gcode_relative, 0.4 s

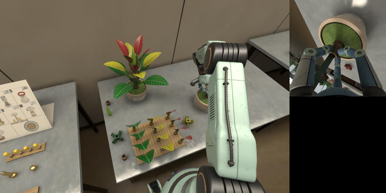R 420 -397 127, -43 -27 -86, 82 -52 -24, 20, tips 0 -23 146, 7 4 141, -20 11 146. Base. Head -20 53. Camera 41 184 811, 57 -21 -80, -34 -94 0

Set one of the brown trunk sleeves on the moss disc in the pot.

G91 G1 X1.9 Y0.9 Z-1.5 A0.0 B0.0 C0.0 S32.0
M100 (thumb) 0.0 -12.9 2.2
M100 (index) 8.5 6.0 2.5
M100 (middle) -12.0 8.9 3.3
